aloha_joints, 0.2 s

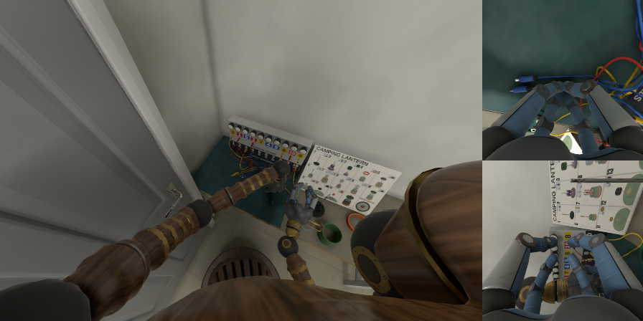R joints -1 -48 -3 124 -109 -43 -23, 389 -385 215, 80 -59 0, 42 57 -71, 36, tips 0 -27 179, 27 0 179, 0 28 179, -28 0 179. L joints -21 34 -54 71 21 -88 -75, 504 -281 25, 11 -2 -99, 82 56 8, 0, tips 0 12 179, 8 1 180, -1 -8 182, -12 -3 179. Torso joints 510. Base. Head -10 54. Camera 104 -16 945, 57 -10 -81, -18 -98 0
[-0.368, 0.593, -0.950, 1.232, 0.370, -1.543, -1.306, 0.00, 0.000, 0.012, 0.179, 0.008, 0.001, 0.180, -0.001, -0.008, 0.182, -0.012, -0.003, 0.179, -0.022, -0.845, -0.058, 2.161, -1.900, -0.745, -0.404, 0.18, 0.000, -0.027, 0.179, 0.027, 0.000, 0.179, 0.000, 0.028, 0.179, -0.028, 0.000, 0.179, 0.510, 0.000, 0.000, 0.000, -0.183, 0.948]

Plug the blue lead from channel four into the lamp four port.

[-0.366, 0.599, -0.942, 1.255, 0.380, -1.577, -1.299, 0.00, 0.000, -0.021, 0.155, -0.039, 0.000, 0.138, 0.000, 0.041, 0.138, 0.032, 0.000, 0.140, -0.022, -0.845, -0.058, 2.161, -1.900, -0.745, -0.404, 0.18, 0.000, -0.027, 0.179, 0.027, 0.000, 0.179, 0.000, 0.028, 0.179, -0.028, 0.000, 0.179, 0.510, 0.000, 0.000, 0.000, -0.182, 0.947]
